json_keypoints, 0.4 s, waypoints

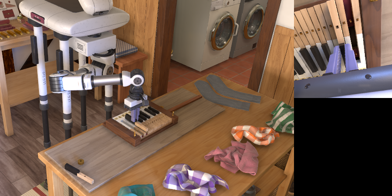R 609 -94 89, 0 0 -100, 0 -100 0, 10. Base. Camera 1625 -1131 1043, -58 64 -50, 71 70 7
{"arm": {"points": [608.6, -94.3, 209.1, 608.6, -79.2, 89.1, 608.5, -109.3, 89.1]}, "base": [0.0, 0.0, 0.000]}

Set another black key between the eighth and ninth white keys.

{"arm": {"points": [608.9, -94.0, 194.3, 608.8, -80.3, 74.4, 609.0, -107.5, 74.3]}, "base": [0.0, 0.1, 0.000]}
